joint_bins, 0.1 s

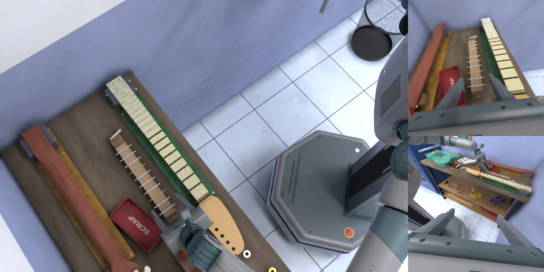R joints 24 57 11 137 -66 92 -10, 394 -251 280, 15 73 -67, 96 -28 -9, 128. L joints 39 71 -48 101 -90 41 -22, 656 398 74, 56 -47 -68, -64 -77 0, 74. Torso joints 773. Base. Camera 495 630 1318, 8 -35 -93, -98 -22 0

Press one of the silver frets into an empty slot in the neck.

128 128 128 128 128 128 128 255 128 128 128 128 128 128 128 147 128 128 128 128
